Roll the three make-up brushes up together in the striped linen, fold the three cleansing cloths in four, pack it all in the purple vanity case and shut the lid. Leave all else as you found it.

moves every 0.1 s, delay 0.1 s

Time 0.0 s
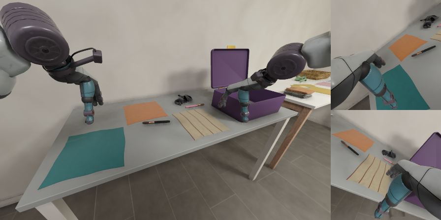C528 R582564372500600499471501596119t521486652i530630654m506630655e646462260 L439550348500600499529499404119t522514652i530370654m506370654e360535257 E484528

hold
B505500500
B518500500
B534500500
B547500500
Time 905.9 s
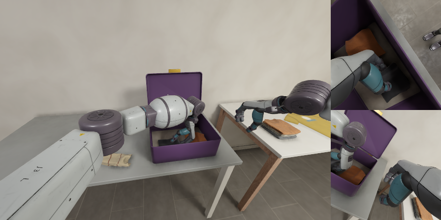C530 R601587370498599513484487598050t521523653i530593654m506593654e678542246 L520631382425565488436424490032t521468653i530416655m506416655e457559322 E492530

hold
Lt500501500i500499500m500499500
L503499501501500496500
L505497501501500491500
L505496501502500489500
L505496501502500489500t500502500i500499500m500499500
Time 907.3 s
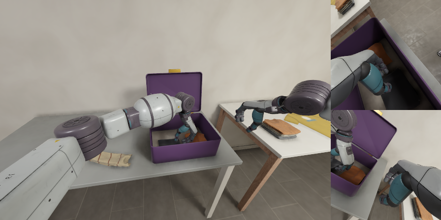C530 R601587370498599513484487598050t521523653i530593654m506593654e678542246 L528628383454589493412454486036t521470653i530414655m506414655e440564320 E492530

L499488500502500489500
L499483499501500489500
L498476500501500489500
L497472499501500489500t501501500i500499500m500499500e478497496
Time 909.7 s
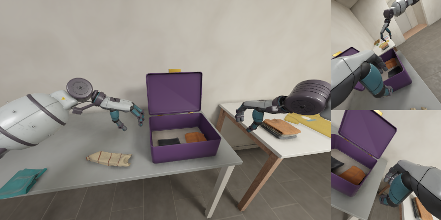C530 R601587370498599513484487598050t521523653i530593654m506593654e678542246 L462587365527596508407528477058t521481653i530403655m506403655e362575270 E492530

L473500493500497496500
L480501495500498498500
L489500498500499499500
hold
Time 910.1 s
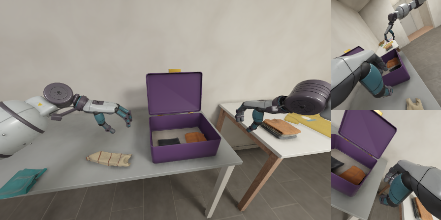C530 R601587370498599513484487598050t521523653i530593654m506593654e678542246 L450587362532594510410534472058t521481653i530403655m506403655e356575259 E492530

hold
hold
hold
hold
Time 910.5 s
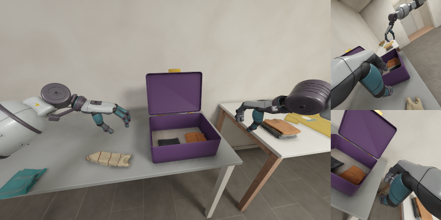C530 R601587370498599513484487598050t521523653i530593654m506593654e678542246 L449587362532594510410534472058t521481653i530403655m506403655e355575258 E492530

Le498497498
L500499500501500498500
L500497500502500497500e497498495
L500496499502500495500e496497494
L499493499503500493500e495497492
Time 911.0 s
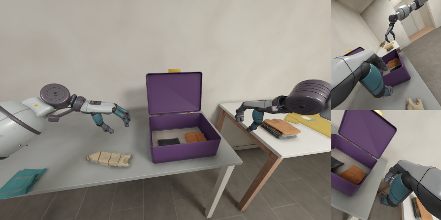C530 R601587370498599513484487598050t521523653i530593654m506593654e678542246 L449586362534593511411536473058t521481653i530403655m506403655e355575257 E492530

L499492500503500492500e494498490
L497489501504499491500e494498489
L496487502505498489500e493499487
L494485503506497488500e492499485
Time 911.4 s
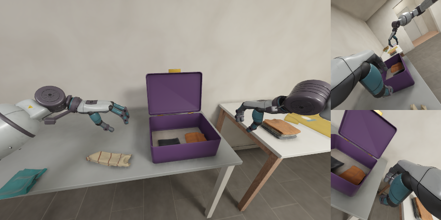C530 R601587370498599513484487598050t521523653i530593654m506593654e678542246 L449583362544588516416547474058t521481653i530403655m506403655e352574254 E492530

L491484504507496487500e491498482
L488482506507494486500e491497481
L484482508507492486500e491496480
L479481511507490486500e491496479
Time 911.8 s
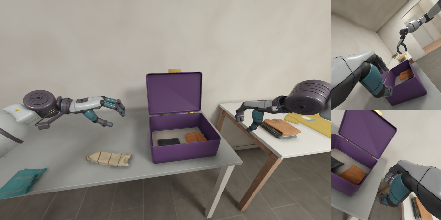C530 R601587370498599513484487598050t521523653i530593654m506593654e678542246 L446575364558577527427564475058t521481653i530403655m506403655e349573247 E492530

L474481513507487486500e490495477
L468483515506485487500e490494476
L462486516505483488500e490493475
L456489517504480490500e491492475
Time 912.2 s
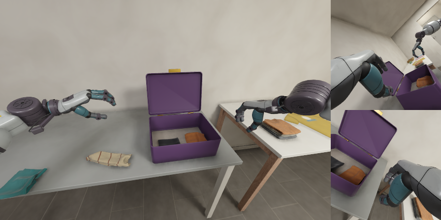C530 R601587370498599513484487598050t521523653i530593654m506593654e678542246 L436567370565561545446579470058t521481653i530403655m506403655e345570237 E492530

L451495517502478491500e491492473
L445498516501477493500e492491474
L441506514498476495500e492489473
L438512510495475497500e493489474
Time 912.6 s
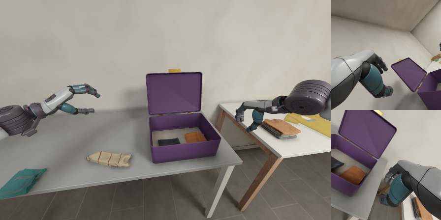C530 R601587370498599513484487598050t521523653i530593654m506593654e678542246 L414563378555552565468586460058t521481653i530403655m506403655e341566227 E492530

L436518506493475499500e493487473
L435524501491476501500
L436529495488478502500
L438533489485479502500e496485477
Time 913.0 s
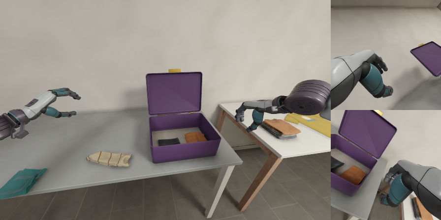C530 R601587370498599513484487598050t521523653i530593654m506593654e678542246 L386570381532557576487581444058t521481653i530403655m506403655e339561216 E492530

L441535483483480503500e496483476
L447539477481483504500e497485477
L452539473481485504500e498486480
L458537469480488504500e498484481
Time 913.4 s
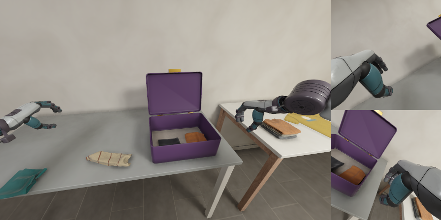C530 R601587370498599513484487598050t521523653i530593654m506593654e678542246 L361586373510575565503566424058t521481653i530403655m506403655e337554206 E492530

L463536466480490503500e499485483
L469532464480492502500e500487485
L475529463480494502500
L481527464481496501500
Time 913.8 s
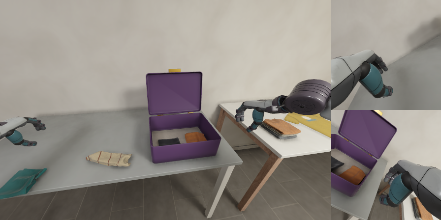C530 R601587370498599513484487598050t521523653i530593654m506593654e678542246 L344602358498591542513542410058t521481653i530403655m506403655e337548198 E492530

L486523465483498500500
L490518467484499499500
L492515470486500499500
L495512474488500499500
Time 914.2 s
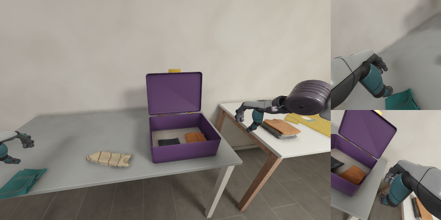C530 R601587370498599513484487598050t521523653i530593654m506593654e678542246 L338612341497598518517518403058t521481653i530403655m506403655e337543193 E492530

L496510478490500499500
L498506482492501499500
L499504487494501499500
L499503492496501499500
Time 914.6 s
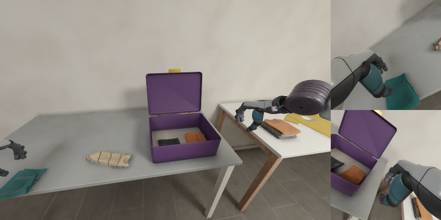C530 R601587370498599513484487598050t521523653i530593654m506593654e678542246 L336617331499600504516504401058t521481653i530403655m506403655e337540191 E492530

hold
L500500499499500500500
hold
L500500500
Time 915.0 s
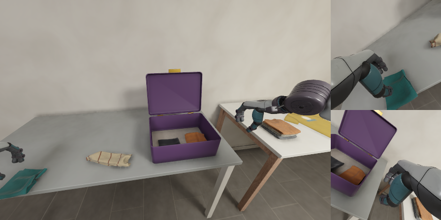C530 R601587370498599513484487598050t521523653i530593654m506593654e678542246 L336617329500600500515500401058t521481653i530403655m506403655e337540190 E492530

hold
L501506501
L503517502
L504525503
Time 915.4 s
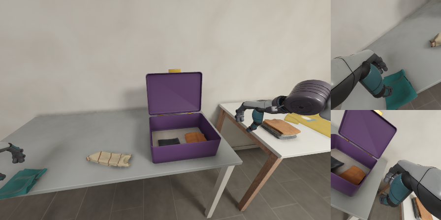C530 R601587370498599513484487598050t521523653i530593654m506593654e678542246 L336619329500600500515500401058t521481653i530403655m506403655e337540191 E492530

L503528502501500500500
L502527501
L501527500
L501522500
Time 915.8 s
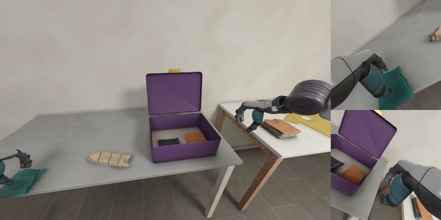C530 R601587370498599513484487598050t521523653i530593654m506593654e678542246 L338630329500600501515501401058t521481653i530403655m506403655e337544193 E492530

L500511500501500500500
hold
hold
hold
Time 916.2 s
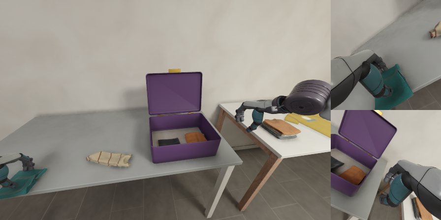C530 R601587370498599513484487598050t521523653i530593654m506593654e678542246 L338635329500600502515502401058t521481653i530403655m506403655e337545194 E492530

hold
hold
L500503500
L500505500
L500506500
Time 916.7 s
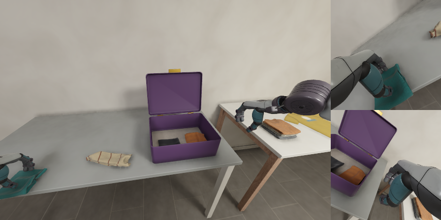C530 R601587370498599513484487598050t521523653i530593654m506593654e678542246 L338635329500600502515502401058t521481653i530403655m506403655e337545194 E492530

L500506500
L500506500
L500506500
L500504500
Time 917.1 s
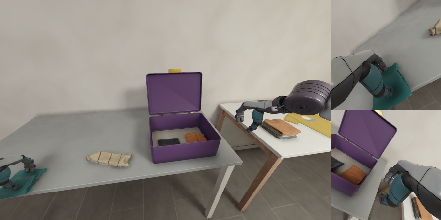C530 R601587370498599513484487598050t521523653i530593654m506593654e678542246 L338638329500600502515502401058t521481653i530403655m506403655e337546194 E492530

L500503500
L500503500
hold
Lt500501500
Lt500502500i500499500m500499500
hold
L500503499t500503501m500498500
